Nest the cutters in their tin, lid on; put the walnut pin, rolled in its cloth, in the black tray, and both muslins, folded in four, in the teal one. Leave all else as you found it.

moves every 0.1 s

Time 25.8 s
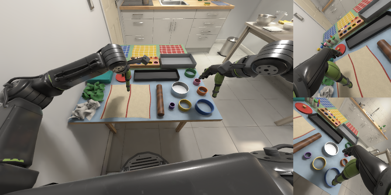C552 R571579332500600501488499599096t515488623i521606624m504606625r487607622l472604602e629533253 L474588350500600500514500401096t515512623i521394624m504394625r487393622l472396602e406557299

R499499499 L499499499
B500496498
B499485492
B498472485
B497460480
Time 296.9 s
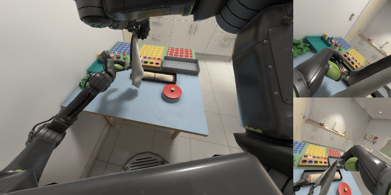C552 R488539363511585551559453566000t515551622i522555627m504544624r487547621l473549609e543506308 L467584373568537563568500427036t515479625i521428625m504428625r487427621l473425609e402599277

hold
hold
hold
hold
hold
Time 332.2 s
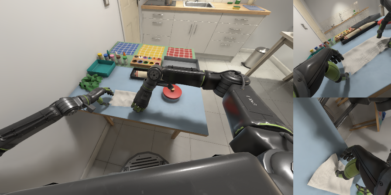C552 R488621332467587537476530408048t515515625i521578625m504579625r488578622l472581609e578568317 L439622341530591528472537411049t515485624i521421625m504421625r488421621l473419610e370578247

R500492491499504500500 L497494491499502501500
R501490491498505499500 L496492491499502502500
R503485491497507499500 L496488492498503503500
R504481491497508500500 L495484494498504503500
R505479494497507499500e506487500 L497482496498504502500
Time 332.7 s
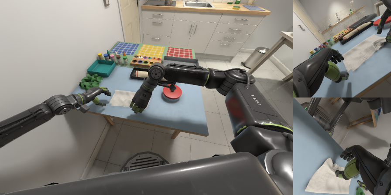C552 R489615328471588537467527410048t515515625i521578625m504579625r488578622l472581609e580565317 L437618337529593525467534412049t515485624i521421625m504421625r488421621l473419610e368571245

R505479496497507499500 L499480497498504502500
R506480498497508499500 L500480499498504503500
R508481499497508499500 L501481501498503503500
R507482499497506499500 L502483503498503502500
R506484499498505500500 L502485503498503502500
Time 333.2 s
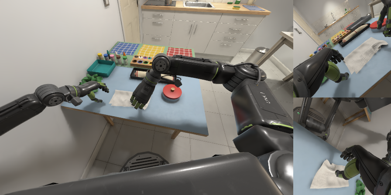C552 R492605327478591536455523414048t515515625i521578625m504579625r488578622l472581609e583559316 L436608337526595520460529413049t515485624i521421625m504421625r488421621l473419610e367567247

R506487499498505500500 L502488503
R505490500499504499500 L502490503499501501500
R504493500499503500500 L501492502500501501500
R503495499 L501495501500501501500
R502497499 L501497500
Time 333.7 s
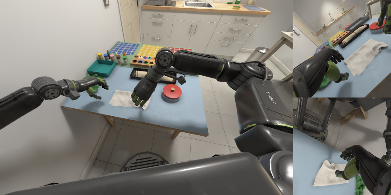C552 R494600327481592535449521417048t515515625i521578625m504579625r488578622l472581609e585557316 L436603339524596517457526414049t515485624i521421625m504421625r488421621l473419610e368566250

L501498500
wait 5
L502499499
hold
hold
hold
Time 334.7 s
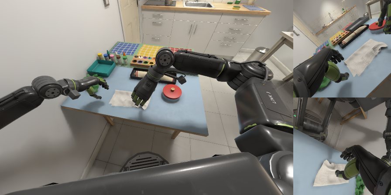C552 R494599326481592534449521417048t515515625i521578625m504579625r488578622l472581609e585557316 L437603339524596517457526414049t515485624i521421625m504421625r488421621l473419610e368566250

R503497499500502499500 L502499500500501500500t500496500i500502500m500501500r500504500l500504500
R505495500499503499500 L504499500500503501500t501484497i500508499m500504499
R506493500499505499500 L506499501500505501500t500494500i500503500m500502500
R508491501498507499500 L508499502500507502500t501482496i500510499m500506499e503499510
R509490501498510499500 L509499503501509502500t499506502i500499501m500501501e504498512
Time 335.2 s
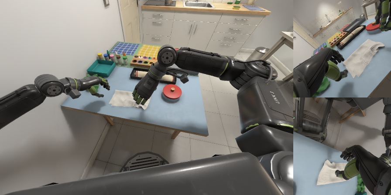C552 R497597327485593534443520420048t515515625i521578625m504579625r488578622l472581609e587555315 L439603340524596515450525417033t516473623i521427625m504425625r488425621l473423610e369566253

R510490501497512499500 L512498504501511503500t499507501
R511489502496514499500 L514499505500513503500t499511502
R512488503496516499500e512491494 L516500505500515503500
R512489504495516499500e511491495 L516500505501515504500
R512490503495516500500e511493493 L515500504501515504500
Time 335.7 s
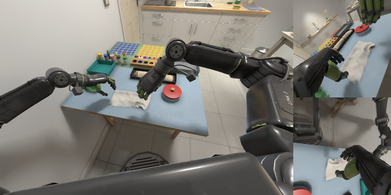C552 R508593329495596529424516437048t515515625i521578625m504579625r488578622l472581609e597553313 L450605342521597510430522432040t515480624i521426626m504425626r488425621l473423610e378569263

R511490504495516500500 L515500503500516504500
R511491504495516500500 L516500503500516504500
R511492505495517500500 L515501503501516504500
R510493505496517500500 L514501503501515504500
R510493505496516500500 L515502502500515503500
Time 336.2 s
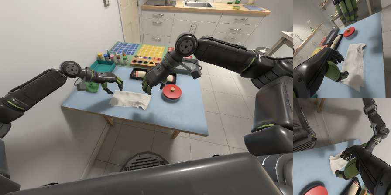C552 R513590331502598521409511460048t515515625i521578625m504579625r488578622l472581609e602551309 L457607344516599505413516454040t515480624i521426626m504425626r488425621l473423610e385571274

R510493505495516501500 L515503502500515503500
R510493506495516502500 L514505502500516504500
R510494506496516502500 L514506501500516504500
R510494506496516501500 L514507501501515504500
R510494506496516502500 L513507501501515504500
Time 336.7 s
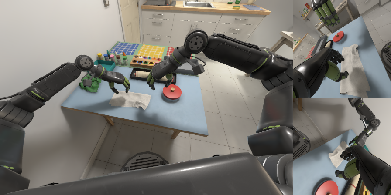C552 R518587334505599511401506489048t515515625i521578625m504579625r488578622l472581609e607550305 L465610346510600501402510482040t515480624i521426626m504425626r488425621l473423610e394572284

R510495507496516502500 L513508501500515504500
R510495507496515502500e510496491 L513509500500515504500
R509496506497514503500 L512508500501514503500
R507496505497512502500 L510507499501512503500
R505497504498510502500 L508506499500509502500
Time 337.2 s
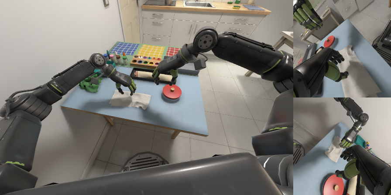C552 R524584338502600503402502517048t515515625i521578625m504579625r488578622l472581609e612549300 L471615346503600500400503509040t515480624i521426626m504425626r488425621l473423610e404573292

R504497503499508502500 L505505499500507502500
R503498501499505501500 L504503499500505501500e507497505
R502498500499503500500 L502501499500503501500
hold
L500500499500501500500
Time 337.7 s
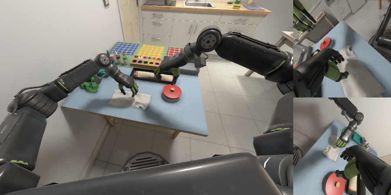C552 R526584339500600500404500528048t515515625i521578625m504579625r488578622l472581609e613549299 L474617346500600500402500520040t515480624i521426626m504425626r488425621l473423610e408572295

R499499499
hold
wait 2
R498499499 L498499499
hold
R498499499
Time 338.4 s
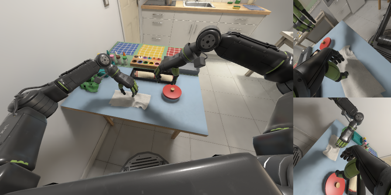C552 R525584339500600500404500528048t515515625i521578625m504579625r488578622l472581609e613549299 L474617346500600500402500520040t515480624i521426626m504425626r488425621l473423610e408572295

hold
hold
hold
L500500499
L500501499
L501503500
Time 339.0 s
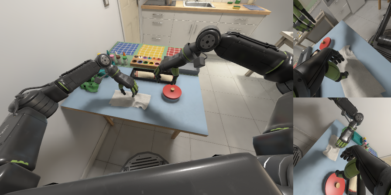C552 R525584339500600500404500528048t515515625i521578625m504579625r488578622l472581609e613549299 L474618347500600500402500520040t515480624i521426626m504425626r488425621l473423610e408573295

L502505500
L501508500
L500509500
L500510499
L500510499
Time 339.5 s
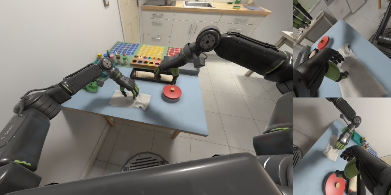C552 R525584339500600500404500528048t515515625i521578625m504579625r488578622l472581609e613549299 L475623347500600500402500520040t515480624i521426626m504425626r488425621l473423610e409575295

L499509499
L499506499
L500504499
L500503499
hold
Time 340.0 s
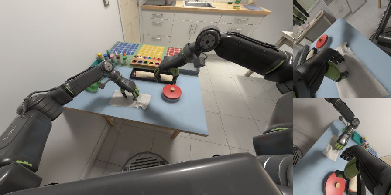C552 R525584339500600500404500528048t515515625i521578625m504579625r488578622l472581609e613549299 L475627347500600500402500520040t515480624i521426626m504425626r488425621l473423610e410577294

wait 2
L499499499
L499501499
L499502499
L500502499
L500502499
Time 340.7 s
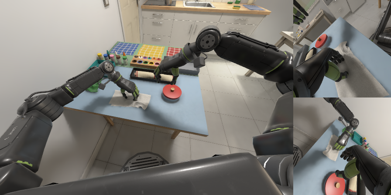C552 R525584339500600500404500528048t515515625i521578625m504579625r488578622l472581609e613549299 L474628347500600500402500520040t515480624i521426626m504425626r488425621l473423610e410578294

L500502499
L500502499
L499502499
L499502499m499500500
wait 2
Lt500495500i500506500m500505500r500505500l500503500
L499503499
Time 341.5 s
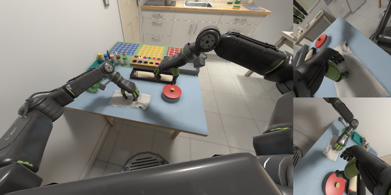C552 R525584339500600500404500528048t515515625i521578625m504579625r488578622l472581609e613549299 L475628347500600500402500520039t515480624i521427626m504427625r488426621l473423610e410578294

Li500506500m500505500r500505500l500503500
L499502499t500495500i500506500m500505500r500505500l500504500
Lt500495500i500507500m500505500
Lt500495500i500507500m500505500r500505500l500504500
L499503499t500495500i500507500m500505500r500505500l500505500
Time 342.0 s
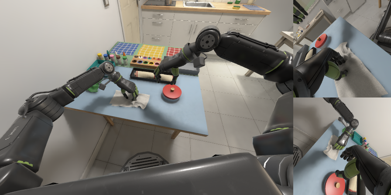C552 R525584339500600500404500528048t515515625i521578625m504579625r488578622l472581609e613549299 L475628347500600500402500520024t515474625i521436626m504435625r488434621l473429610e410578294

Lt500495500i500507500m500505500
Lt500495500i500508499m500505500r500505500l500505500
Lt500495500i500508499m500505500r500505500l500505500
L498502498t500494500i500508499m500505500r500505500l500506500
Lt500493500m500505500r500505500l500506500
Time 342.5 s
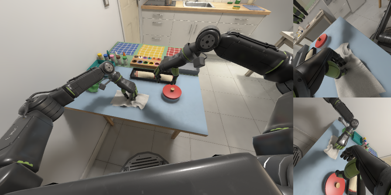C552 R525584339500600500404500528048t515515625i521578625m504579625r488578622l472581609e613549299 L475628347500600500402500520013t515470625i521443626m504442626r488441622l473436610e410578294

L499503499t500493499i500502499m500506500r500505500l500506500
Lt500497499m500506500r500505500l500506500
L499503498m500506500r500505500l500506500
Lt500493498i500504499m500502499r500506500l500508500
Lt502477493i499512496m501504497
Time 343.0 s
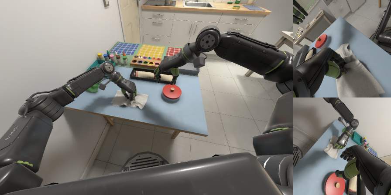C552 R525584339500600500404500528048t515515625i521578625m504579625r488578622l472581609e613549299 L475628347500600500402500520007t515469625i521444626m504449626r488450622l472447610e410578294

Lt504464485i498519492m501508495
L498502499t505459479i498522489m501511494
Li500520490r500501500
L499502499t505464480
hold
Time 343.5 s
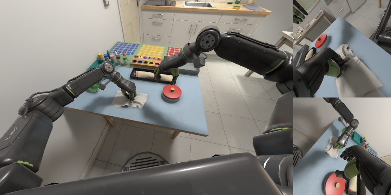C552 R525584339500600500404500528048t515515625i521578625m504579625r488578622l472581609e613549299 L475628347500600500402500520000t517461624i521447625m504449625r488453622l472451610e410578294

Lm501511495
Li498521490
L499503498
Lt503464480
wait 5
L499502498
hold
L499503498
Lt502463480
hold
L499503497500500500500
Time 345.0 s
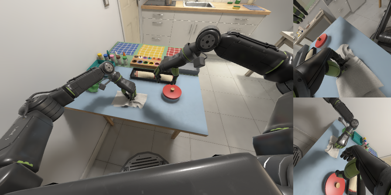C552 R525584339500600500404500528048t515515625i521578625m504579625r488578622l472581609e613549299 L475628348500600500402500520000t518462624i522447626m507448625r488453622l472451610e410578294

Li497521490
L499503498
hold
L499501498i498522489m498512494
L499500498
L499497499
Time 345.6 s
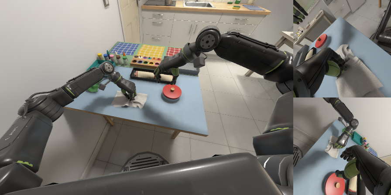C552 R525584339500600500404500528048t515515625i521578625m504579625r488578622l472581609e613549299 L475628347500600500402500520000t517461624i521447626m502450625r488453622l472451610e410578294

L499494499t503463480i498523489
L499491499
L499489498t503463480m503510495
L500487498
L500486499
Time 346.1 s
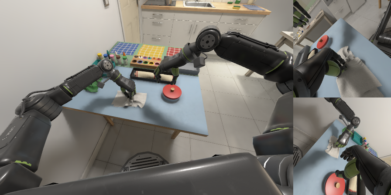C552 R525584339500600500404500528048t515515625i521578625m504579625r488578622l472581609e613549299 L475624347500600500402500520000t518461624i521447626m502451625r488453622l472451610e409576294

L499485499m503510495
L499486499t503463479
L499488499
L499490499
L499491499m503510494
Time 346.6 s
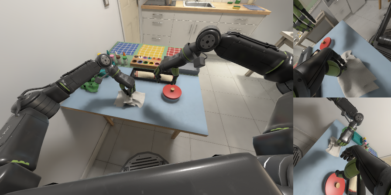C552 R525584339500600500404500528048t515515625i521578625m504579625r488578622l472581609e613549299 L474617347500600500402500520000t518461624i521447626m502451625r488453622l472451610e409574295

L500493499
L500495499
L500496499
hold
hold
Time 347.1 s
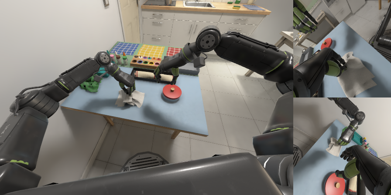C552 R525584339500600500404500528048t515515625i521578625m504579625r488578622l472581609e613549299 L475615347500600500402500520000t518461624i521447626m502451625r488453622l472451610e409573295

hold
L499498499
L499496499
L499493499
L499491499
L498489499
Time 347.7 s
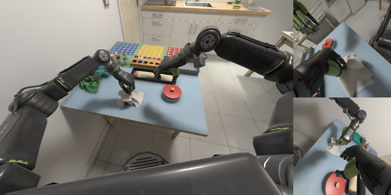C552 R525584339500600500404500528048t515515625i521578625m504579625r488578622l472581609e613549299 L474613347500600500402500520000t518461624i521447626m502451625r488453622l472451610e409572295

L498487499
L499484499
L499482499
L498482499e499489502
L498482499
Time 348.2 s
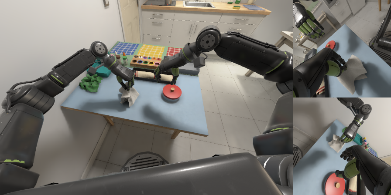C552 R525584339500600500404500528048t515515625i521578625m504579625r488578622l472581609e613549299 L474605347500600500402500520000t518461624i521447626m502451625r488453622l472451610e408568296

L498481499
L499481499i497524489
L499484499
L499486499
L498488499i497525488
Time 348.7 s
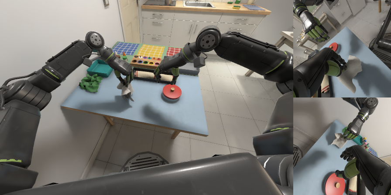C552 R525584339500600500404500528048t515515625i521578625m504579625r488578622l472581609e613549299 L473595347501600500402501520000t518460624i522446627m502452624r488453622l472451610e408563296

L499490499
L499493499500500501500
L499495499
hold
hold
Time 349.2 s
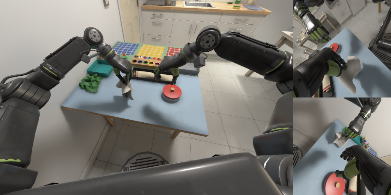C552 R525584339500600500404500528048t515515625i521578625m504579625r488578622l472581609e613549299 L473593347500600500402500520000t518460624i521446627m502452624r488453622l472451610e408562297

hold
hold
hold
hold
hold
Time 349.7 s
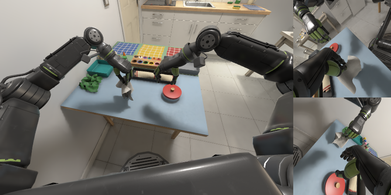C552 R525584339500600500404500528048t515515625i521578625m504579625r488578622l472581609e613549299 L473593347500600500402500520000t518460624i521446627m502452624r488453622l472451610e408562297

hold
hold
hold
hold
hold
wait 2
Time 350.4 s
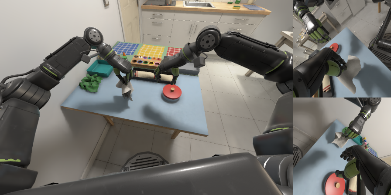C552 R525584339500600500404500528048t515515625i521578625m504579625r488578622l472581609e613549299 L473593347500600500402500520000t518460624i521446627m502452624r488453622l472451610e408562297

B506498494
B518494484
B531490472
B539487465
B540487464
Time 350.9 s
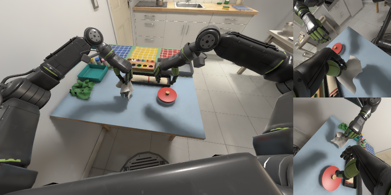C552 R524582339501600500404500529048t515515625i521578625m504579625r488578622l472581609e613548300 L472591347500600500402500521000t518460624i521446627m502452624r488453622l472451610e409560303

B534489470
B523492480
B509497492
hold
L497497496501500499500
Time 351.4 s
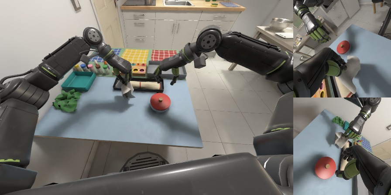C553 R522582337500600499404500528048t515515625i521578625m504579625r488578622l472581609e610547296 L470591344499600500402499520000t518460624i521446627m502452624r488453622l472451610e404560293

L499500500
hold
hold
hold
hold
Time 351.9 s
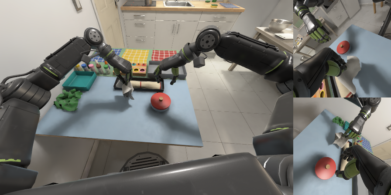C553 R523582332500600500404500528048t515515625i521578625m504579625r488578622l472581609e611547292 L471591340500600500402500520000t518460624i521446627m502452624r488453622l472451610e406560289

hold
hold
hold
hold
hold
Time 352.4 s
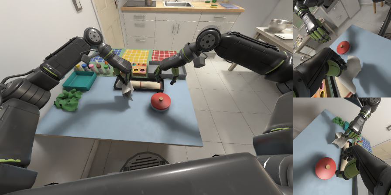C553 R523582332500600500404500528048t515515625i521578625m504579625r488578622l472581609e611547292 L471591340500600500402500520000t518460624i521446627m502452624r488453622l472451610e406560289

hold
hold
hold
hold
L498499499500499500500
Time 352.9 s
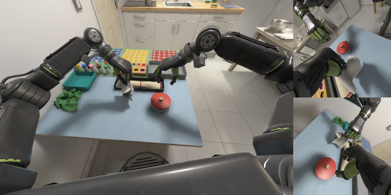C553 R523582332500600500404500528048t515515625i521578625m504579625r488578622l472581609e611547292 L471591340500600500402500520000t518460624i521446627m502452624r488453622l472451610e406560289

L495498499500498500500
L492497498501496500500
L490497498501494500500
L487496498501492500500
L484495498501490500500
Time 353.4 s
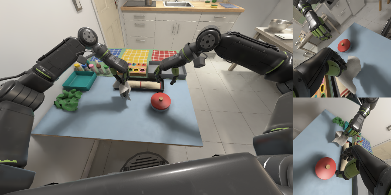C553 R523582332500600500404500528048t515515625i521578625m504579625r488578622l472581609e611547292 L466590340500600501401500511000t518460624i521446627m502452624r488453622l472451610e401560286

L480495498501489501500
L478495498501487501500
L477494498501486500500
L477495498501486500500
L477496499501487501500t503463480
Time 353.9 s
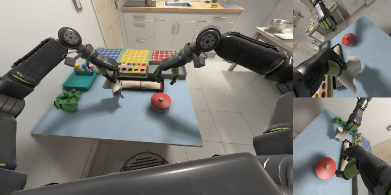C553 R523582332500600500404500528048t515515625i521578625m504579625r488578622l472581609e611547292 L454587339499600503401499486000t518460624i521446627m502452624r488453622l472451610e391559278

L477495499501487501500
L477495499501486501500e484493484
L478496498501486500500m503510495
L478497498502487500500
L477497499502487501500t503462479i497527488m503511495
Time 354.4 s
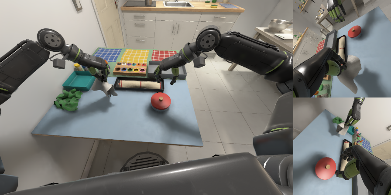C553 R523582332500600500404500528048t515515625i521578625m504579625r488578622l472581609e611547292 L443586339497600504407499463000t518459624i521445627m502452625r488453622l472451610e382557269

L477497499501486501500i497528487m503511494
L477498499501486501500
L478498499501487501500t502461478m502512493
L478498499501487501500
L477499499501486501500
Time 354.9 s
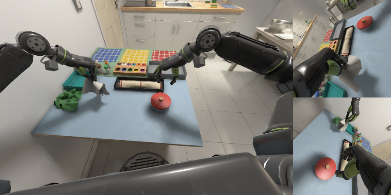C553 R523582332500600500404500528048t515515625i521578625m504579625r488578622l472581609e611547292 L429585339494600505421498439000t519459625i522446627m503455624r488453622l472451610e377556261

L477499498501486500500
L478499498502486500500
L478498499502486501500
L477498499501487501500
L477499499501487501500
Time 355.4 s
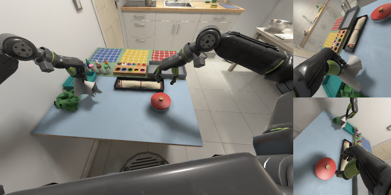C553 R523582332500600500404500528048t515515625i521578625m504579625r488578622l472581609e611547292 L416585338492599506440500420000t519459625i522446627m503456624r488453622l472451610e373556253

L477499499501486501500
L478499500501486501500
L478498500501486501500
L478499500501486501500
L478499500502487501500e497496492
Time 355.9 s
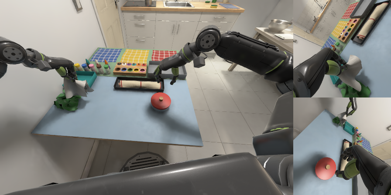C553 R523582332500600500404500528048t515515625i521578625m504579625r488578622l472581609e611547292 L403585338489599505463501407000t519459625i522446627m503456624r488453622l472451610e370555247

L478499501502487501500e497495492
L478499501502486501500
L478500501501486501500
L478501502501487500500
L478502503501488500500
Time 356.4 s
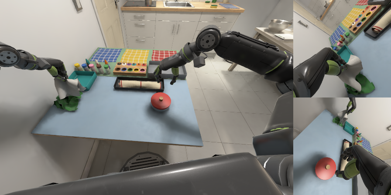C553 R523581332500600500404500528048t515515625i521578625m504579625r488578622l472581609e611547293 L391585339487599505487503401000t519459625i522446627m503456624r488453622l472451610e369554243

L478502503501492501500
L479502502
L481502502
L484502502
L487501502
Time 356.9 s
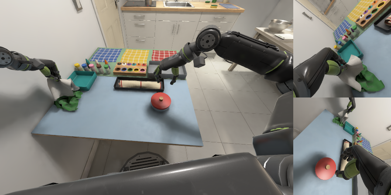C553 R523581332500600500404500528048t515515625i521578625m504579625r488578622l472581609e611547293 L379587341486599504494504400000t519459625i522446627m503456624r488453622l472451610e369555242

L490500502
L493500501
L496500500
hold
hold
